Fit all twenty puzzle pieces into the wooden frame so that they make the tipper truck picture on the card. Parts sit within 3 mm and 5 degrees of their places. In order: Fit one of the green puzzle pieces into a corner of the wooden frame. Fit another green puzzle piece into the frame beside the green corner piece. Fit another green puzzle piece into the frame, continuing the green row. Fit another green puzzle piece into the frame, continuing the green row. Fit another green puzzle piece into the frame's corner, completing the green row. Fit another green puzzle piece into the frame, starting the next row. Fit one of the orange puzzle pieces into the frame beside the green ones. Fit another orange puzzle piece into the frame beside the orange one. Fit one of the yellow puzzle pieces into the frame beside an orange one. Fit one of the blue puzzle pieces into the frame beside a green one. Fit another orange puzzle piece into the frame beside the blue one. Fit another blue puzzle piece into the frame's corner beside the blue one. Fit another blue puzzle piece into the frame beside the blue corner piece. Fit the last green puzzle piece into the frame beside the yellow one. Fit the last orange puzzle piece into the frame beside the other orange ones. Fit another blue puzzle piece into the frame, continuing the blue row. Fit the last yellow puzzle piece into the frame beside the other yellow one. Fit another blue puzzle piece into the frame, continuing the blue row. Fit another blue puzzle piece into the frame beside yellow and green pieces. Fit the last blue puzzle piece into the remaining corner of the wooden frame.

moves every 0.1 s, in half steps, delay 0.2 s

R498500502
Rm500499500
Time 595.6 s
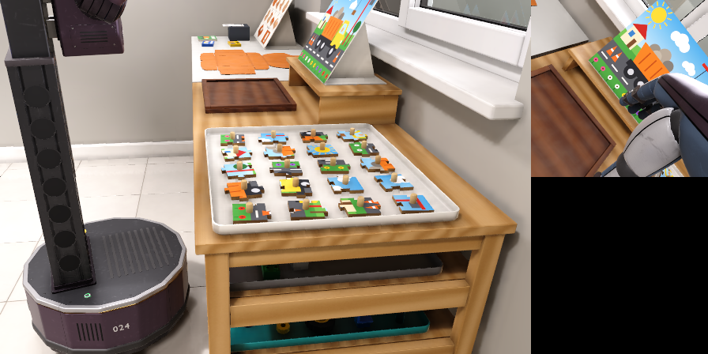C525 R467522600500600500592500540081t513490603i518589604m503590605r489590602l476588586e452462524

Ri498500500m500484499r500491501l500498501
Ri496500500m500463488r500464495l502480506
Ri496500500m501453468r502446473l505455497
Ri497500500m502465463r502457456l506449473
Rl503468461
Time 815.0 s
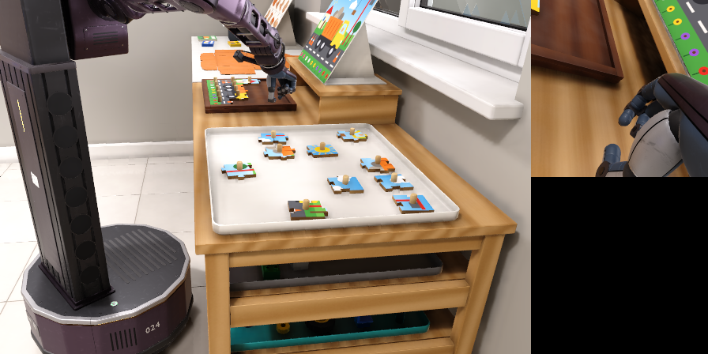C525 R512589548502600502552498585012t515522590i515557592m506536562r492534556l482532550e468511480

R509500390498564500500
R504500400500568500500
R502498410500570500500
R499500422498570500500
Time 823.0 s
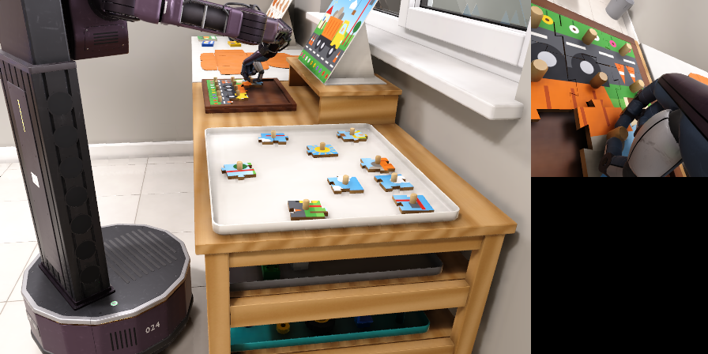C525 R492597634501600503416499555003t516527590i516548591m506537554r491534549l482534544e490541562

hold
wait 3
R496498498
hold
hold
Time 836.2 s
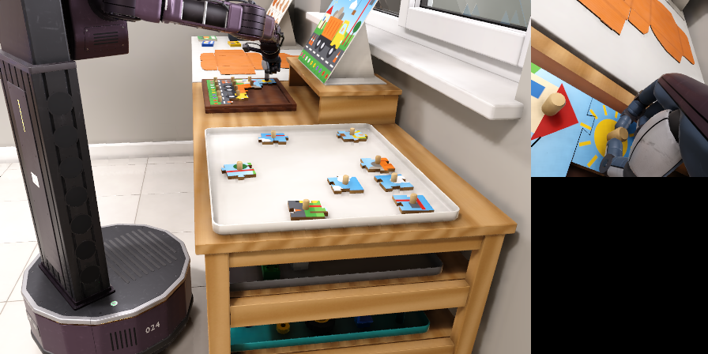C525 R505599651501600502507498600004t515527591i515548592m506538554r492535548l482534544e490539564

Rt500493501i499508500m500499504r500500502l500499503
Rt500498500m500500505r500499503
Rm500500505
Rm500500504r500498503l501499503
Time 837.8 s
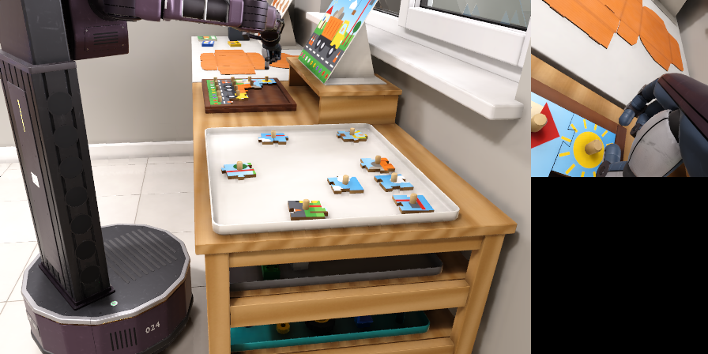C525 R505589651501600502508498600013t515522590i514557592m506537563r492534555l482533550e492534562

B499498500
B496494500
B491487500
B486479500
R498498496500500500500 B481472500
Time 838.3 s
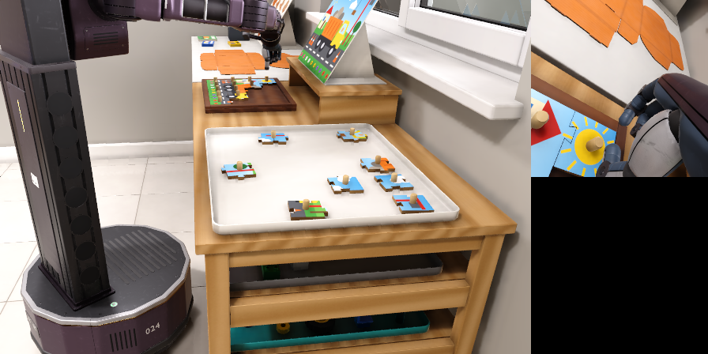C525 R505589649501600502507498600013t515522590i514557592m506537563r492534555l482533550e492534561

B476466500
B472460500
B469455500
B467451500
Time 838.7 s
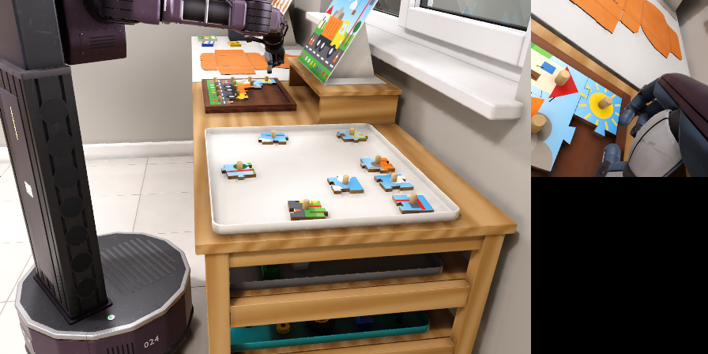C525 R507589634501600501508498600013t515522590i514557592m506537563r492534555l482533550e494534548

B464447500
B461443501
B460442501
B459441500
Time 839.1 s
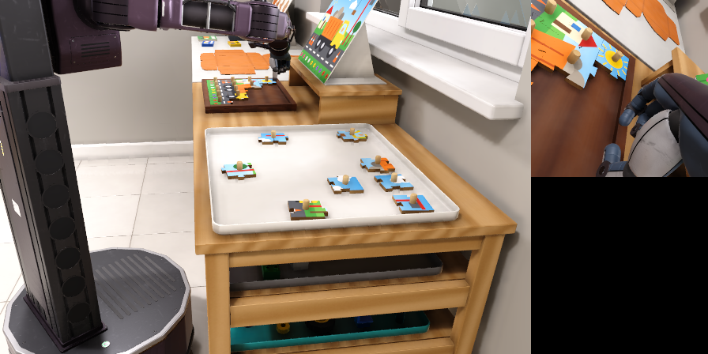C525 R511589608501600501507499600013t515522590i514557592m506537563r492534555l482533550e498534523

R498498502 B459441500
B459441500
B460441500
B462444500
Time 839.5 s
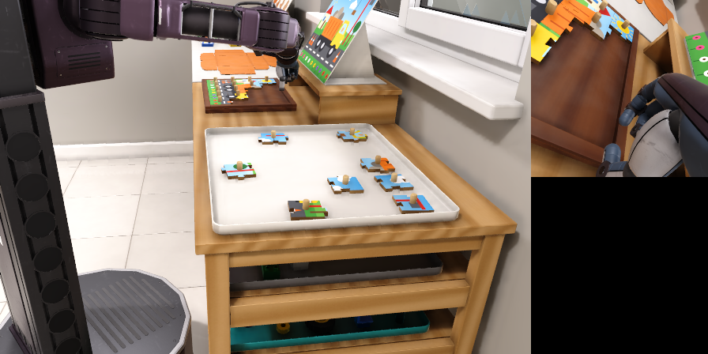C525 R516589578501600502507498600013t515522590i514557592m506537563r492534555l482533550e502534494

B464447500
B467452500
B470457500
B473461500
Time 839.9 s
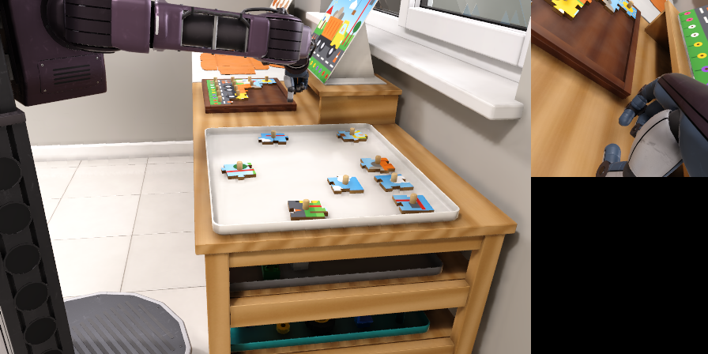C525 R521588550501600502507498600013t515522590i514557592m506537563r492534555l482533550e507534465

B478468500
B482474500
B487481500
B492488500
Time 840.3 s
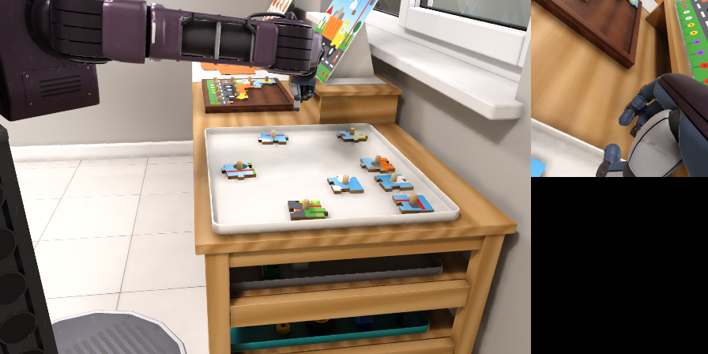C525 R523588532501600502507498600013t515522590i514557592m506537563r492534555l482533550e510534445

hold
hold
hold
R509498485 B500500500
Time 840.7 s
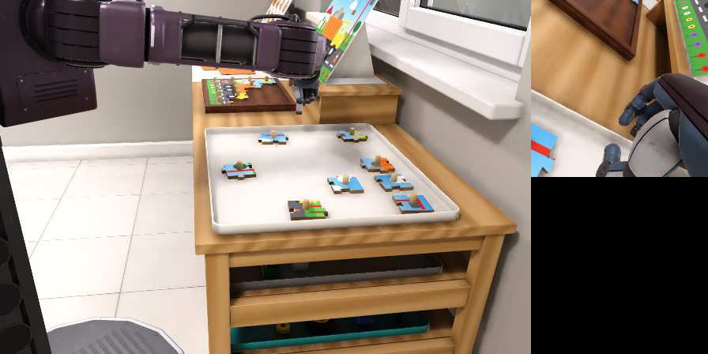C525 R524588527501600502507498600013t515522590i514557592m506537563r492534555l482533550e511534439

R520498463
R536498440
R545500429
R553500415
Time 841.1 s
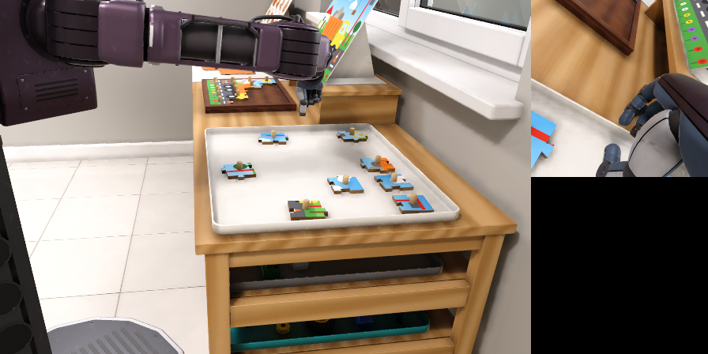C525 R527589522501600502507498600013t515522590i514557592m506537563r492534555l482533550e512534436

R560498406
R562498400498500502500e507496426
R562498400
R562498400
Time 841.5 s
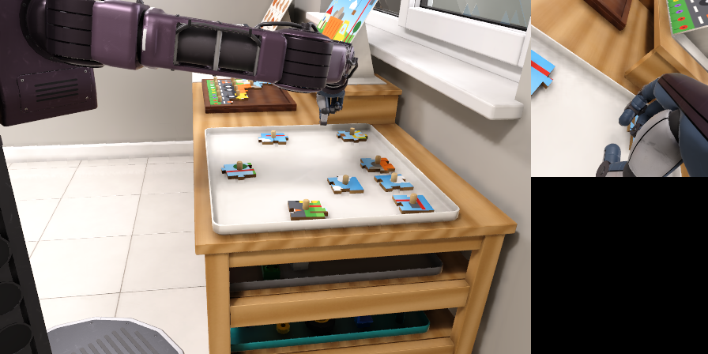C525 R539588505501600502507498600013t515522590i514557592m506537563r492534555l482533550e515535422

R564498400
R564498400498498500500
R562500402
R560502404
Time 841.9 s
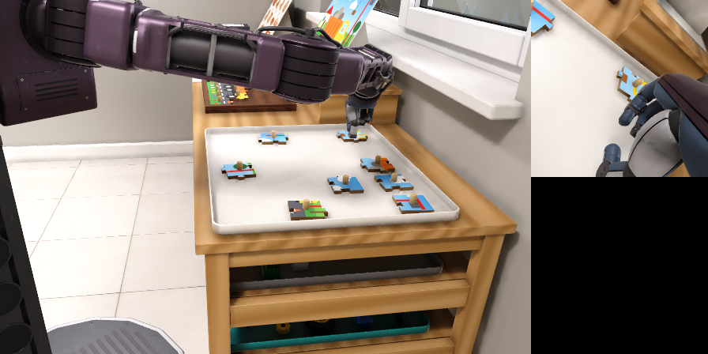C525 R552588484500600501507499600013t515522590i514557592m506537563r492534555l482533550e515535408

R558506411
R547516425e500502494
R538522440
R525526459
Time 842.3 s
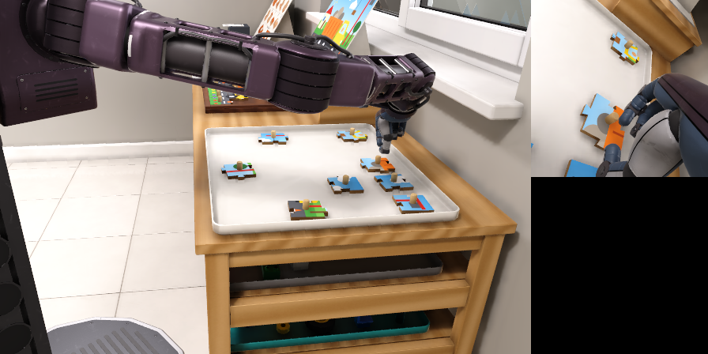C525 R565590466500600501506499600013t515522590i514557592m506537563r492534555l482533550e514536402

R513526479
R504518492498500500500
R498506498
hold
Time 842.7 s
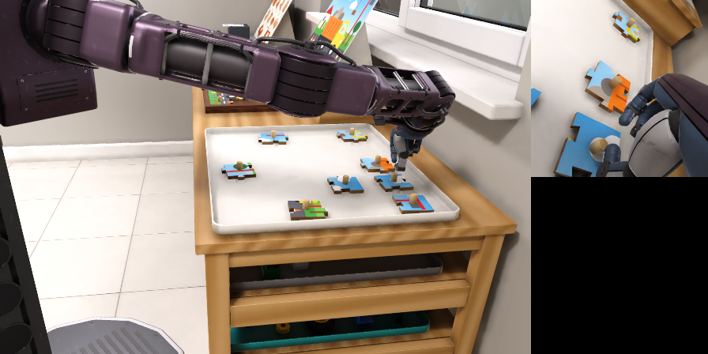C525 R570595458500600500506500600013t515522590i514557592m506537563r492534555l482533550e514538403

hold
hold
R498508500
R498516498t500502500i500499500
R498526498t500503499i500497499m500500499r499500499l500500499
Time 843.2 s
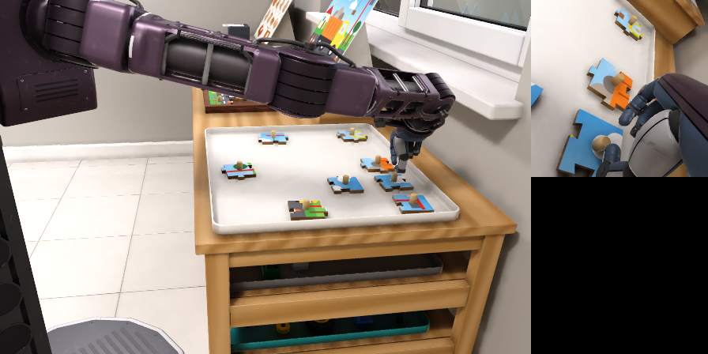C525 R569595458500600500506500600013t515522590i514557592m506537563r492534555l482533550e514538404

R498528500t500504500i500495500m500499500r499500500l500501500
R498520502t500504500l500500501
R498510502500500500500i501496501r500500501l500500501
Ri501495500
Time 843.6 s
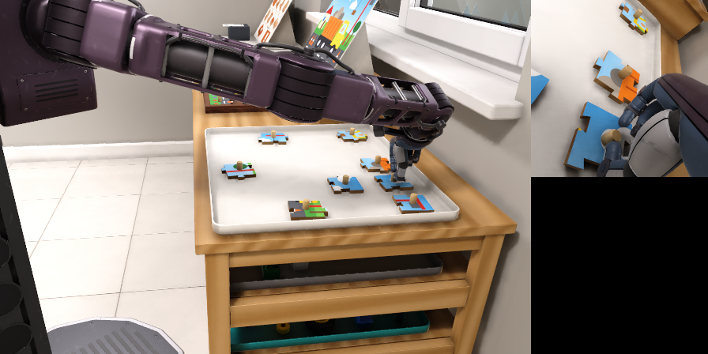C525 R570600458500600500506500600009t515524590i515554591m506537562r491534555l482533550e513541405

R496500500t500502500i501495500m500501500
Rt500502500i500495500
Rt500499499i500499499l500500499
Rt500502498i500497497m500500498r500500498l500500498
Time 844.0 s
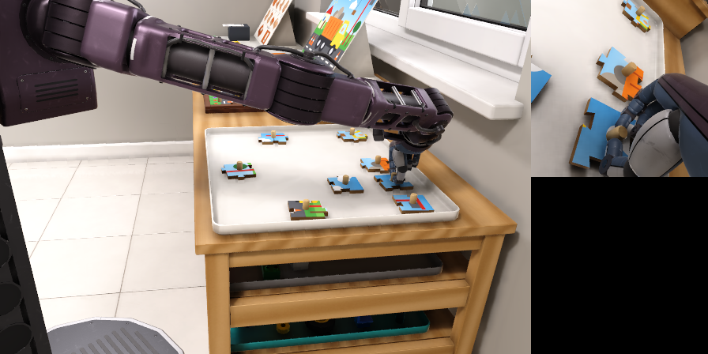C525 R570602458500600500506500600003t515527590i516549592m506536563r491534556l482533550e513542406

R498490500m500500497l501500498
R498472500t501505498i501496498r500500497l501500498
R494452508500504500500m500500497l501500498
R485440521500512500500r500500498
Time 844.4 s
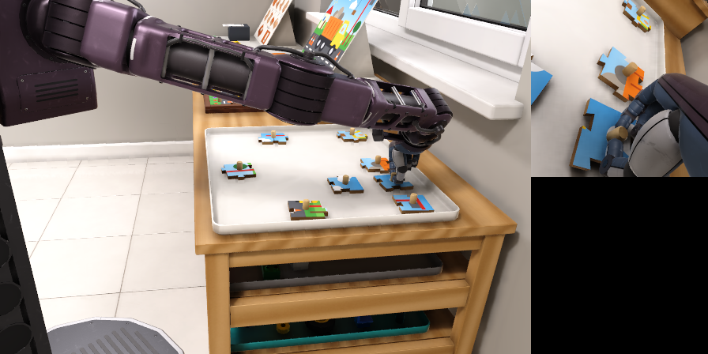C525 R569601458500600500506500600003t515527590i515548591m506537561r491534554l482533549e513542406

R471444544500526500500t500503499m500500497r500500498l500500498
R456460569498542500500r500500498
R442480587500552500500e503466490
R438492594500556500500m500500498r500501498l500501498e507472516
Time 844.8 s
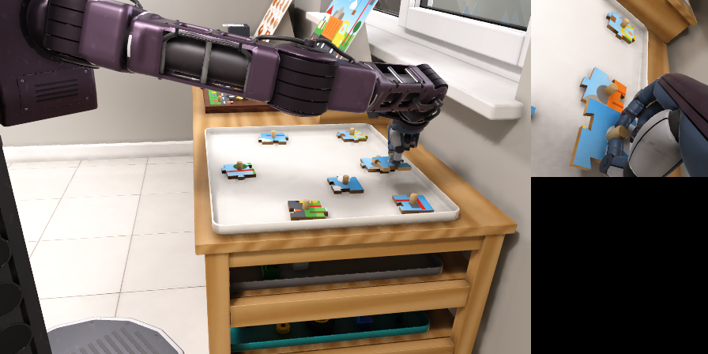C525 R567591462500600499515501599002t515527590i516548591m506537558r492533552l482533547e514536400

R438498596502558500500
R438498596502560500500
R440498596502560500500
R442496597502558500500i500496499m500500499r500501499l500501499
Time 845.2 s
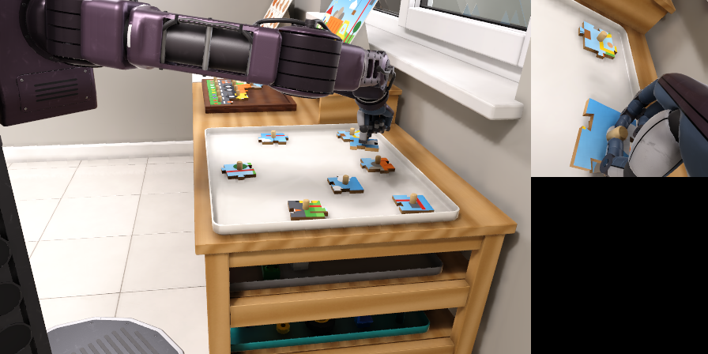C525 R556589480500600498550502587002t515527590i516548591m506537555r492534550l482534545e515531402

R442498595500558498500
R440498594500558498500e489508614
R440498594500558500500e478504623
R438498596500558500500e465490636
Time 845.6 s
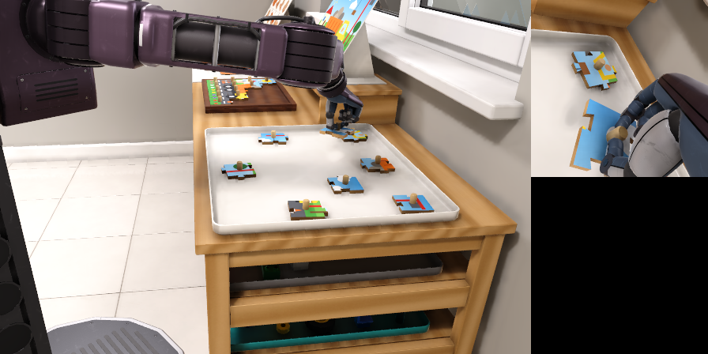C525 R544589499499600499580501560002t515527590i515548592m506537554r492535549l482535544e515532419

R440500592500558500500e451474641
R444500589500554500500e437464640
R449498579500550500500e428474628
R456496567498542498500e421484609
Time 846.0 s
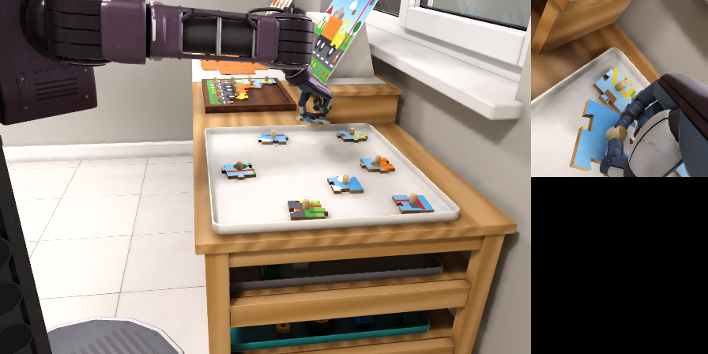C525 R532589518499600499597501524002t515527590i515548592m506537554r492535548l482535543e509531446

R465494554500532498500e429494586
R473494540500524498500e438502562
R482500525500516500500e455508539
R491498511
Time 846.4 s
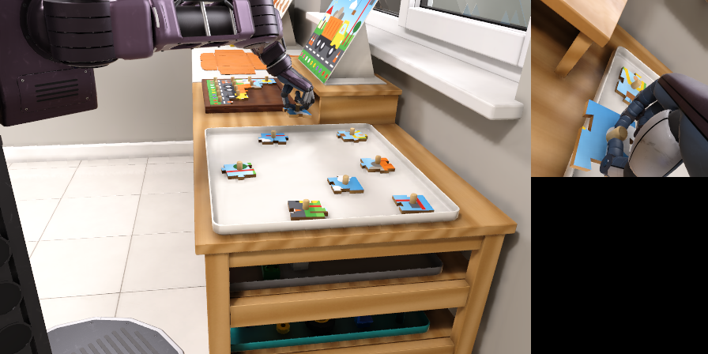C525 R523589532499600499600501494002t515527590i515548592m506537554r492535548l482535543e494526468

hold
hold
hold
B501502500
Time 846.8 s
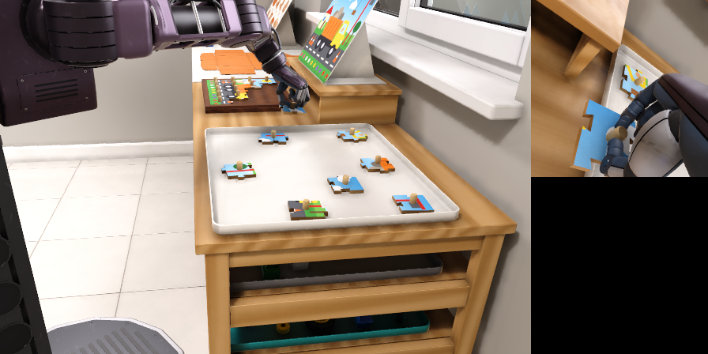C525 R521589536499600499599501487002t515527590i515548592m506537554r492535548l482535543e488527473

B505507500
B511515500
B517524500
B522533500
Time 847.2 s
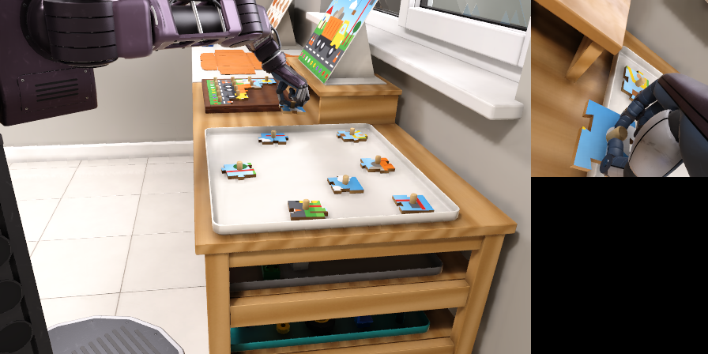C525 R521589537499600500599501487002t515527590i515548592m506537554r492535548l482535543e488527475

B526540500
B531546500
R498500502 B534550500
B537554500
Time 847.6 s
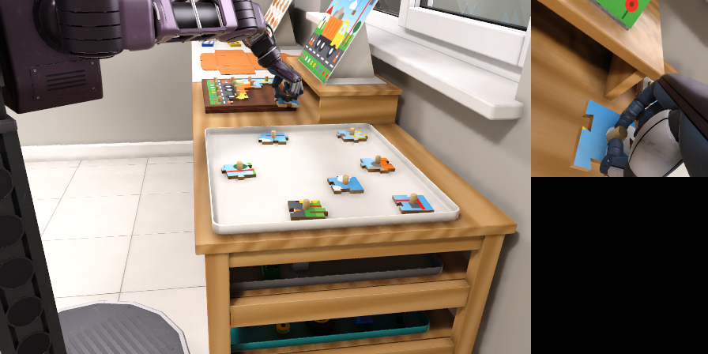C525 R518589555499600499599501487002t515527590i515548592m506537554r492535548l482535543e485528490

B539557499
B539558500
B539558500
B538557500
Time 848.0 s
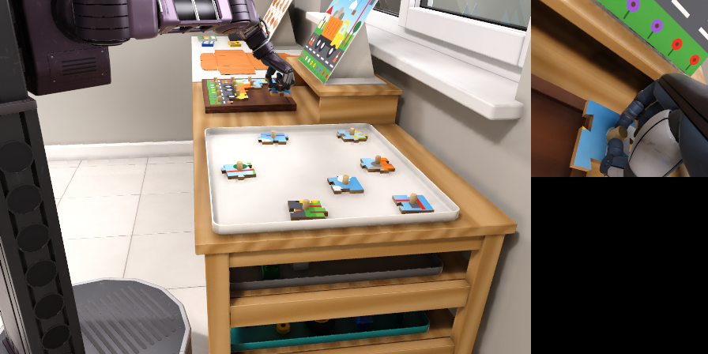C525 R514589583499600499599501487002t515527590i515548592m506537554r492535548l482535543e481528517

B537555500
B534550500
B530545500
B526539500
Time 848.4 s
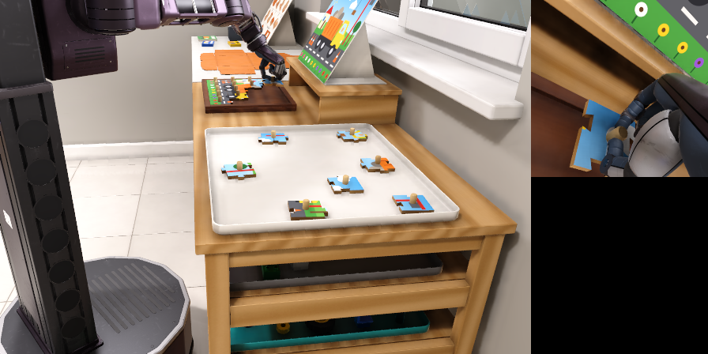C525 R509589611499600499599501487002t515527590i515548592m506537554r492535548l482535543e476527545

B522532500
B517524500
B511516500
B505507500
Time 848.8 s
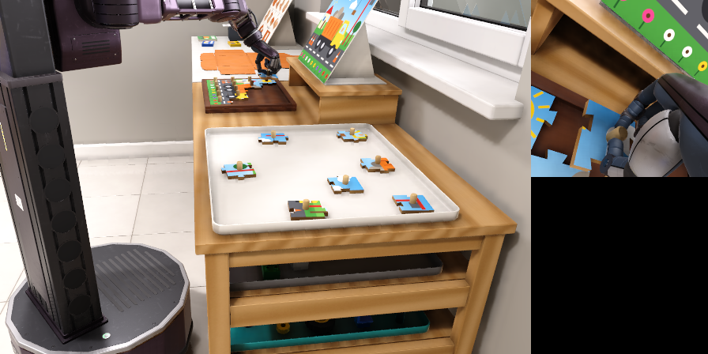C525 R505589630499600499599501487002t515527590i515548592m506537554r492535548l482535543e473527565

hold
hold
hold
hold
